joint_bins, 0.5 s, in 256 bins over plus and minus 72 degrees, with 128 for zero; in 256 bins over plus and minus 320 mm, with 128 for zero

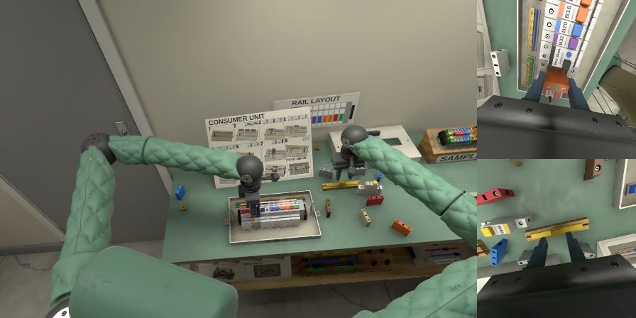R joints 83 59 -85 102 -94 90 31, 778 -375 71, 0 0 -100, -22 98 0, 37. L joints 94 27 -96 121 -89 85 16, 583 -44 98, 0 0 -100, -98 -22 0, 44. Torso joints 621. Camera 9 -181 992, 65 19 -73, 18 -98 -10

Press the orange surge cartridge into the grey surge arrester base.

128 128 128 128 128 128 128 85 125 127 124 127 124 125 128 79 127
